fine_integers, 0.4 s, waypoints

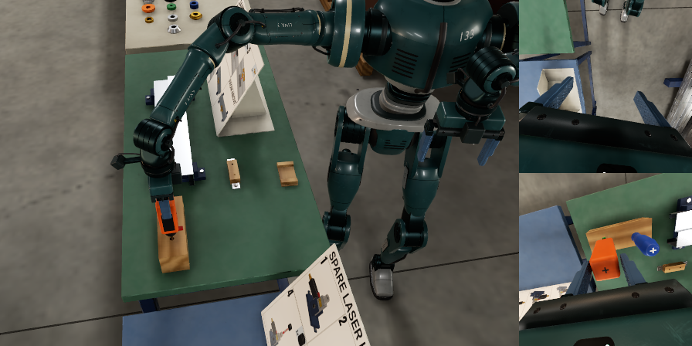R 470 -610 211, 1 -1 -100, -97 -26 -1, 52. L 442 -9 394, 0 0 -100, 0 100 0, 110. Base. Camera 1143 -354 1070, -68 -4 -74, -8 100 2
47008,-60950,21067,24909,-19135,151,5240,44188,-874,39372,18,-31412,1,11000,0,0,0

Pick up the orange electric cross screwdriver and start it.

46977,-61033,17808,24915,-19141,209,5240,44190,-863,39348,19,-31411,1,11000,37,21,-1
